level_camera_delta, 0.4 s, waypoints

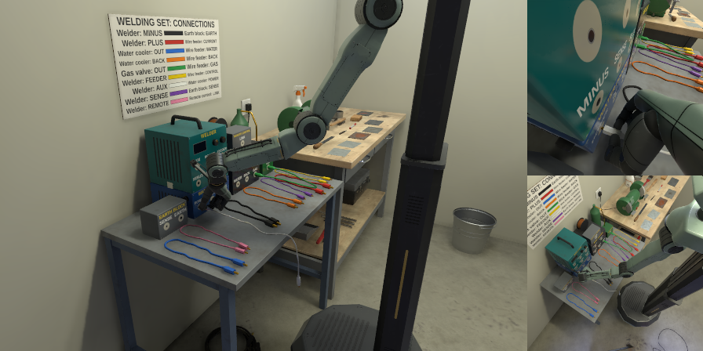R -228 649 1272, -48 87 -3, 48 29 83, 1, tips 23 41 128, 25 68 130, 8 54 76, -14 52 68. Base. Camera 1480, 0 37 93, 100 0 0

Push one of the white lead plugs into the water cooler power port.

R486497501500499501499t504522488i505479486m500500500r500500500 B500500500
